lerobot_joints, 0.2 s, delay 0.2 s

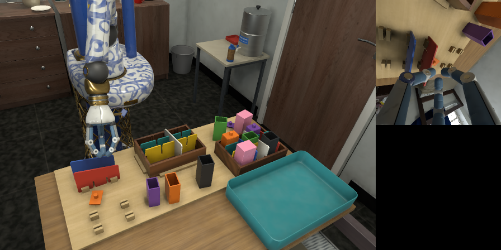R joints 0 27 -22 136 -33 -16 27, 481 -146 143, 50 -16 -85, 85 -11 52, 13, tips 0 -15 146, 13 8 147, -12 8 146. Torso joints 584. Base. Camera 1154 -259 758, -67 42 -61, 49 87 6
{"j1.pos": -0.1, "j2.pos": 27.2, "j3.pos": -21.6, "j4.pos": 136.2, "j5.pos": -33.4, "j6.pos": -16.2, "j7.pos": 27.5, "grip.pos": 9, "thumb_x.pos": 0.0, "thumb_y.pos": -14.9, "thumb_z.pos": 146.5, "index_x.pos": 12.6, "index_y.pos": 7.5, "index_z.pos": 146.7, "middle_x.pos": -12.2, "middle_y.pos": 7.7, "middle_z.pos": 146.3, "t1.pos": 584.4, "forward.pos": 0.0, "left.pos": 0.0, "turn_left.pos": 0.0}

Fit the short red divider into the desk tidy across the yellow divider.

{"j1.pos": -3.6, "j2.pos": 30.0, "j3.pos": -28.3, "j4.pos": 134.9, "j5.pos": -36.1, "j6.pos": -19.0, "j7.pos": 22.0, "grip.pos": 9, "thumb_x.pos": 0.0, "thumb_y.pos": -14.6, "thumb_z.pos": 146.4, "index_x.pos": 12.4, "index_y.pos": 7.4, "index_z.pos": 146.5, "middle_x.pos": -12.2, "middle_y.pos": 8.0, "middle_z.pos": 146.7, "t1.pos": 584.4, "forward.pos": -0.1, "left.pos": 0.1, "turn_left.pos": 0.0}
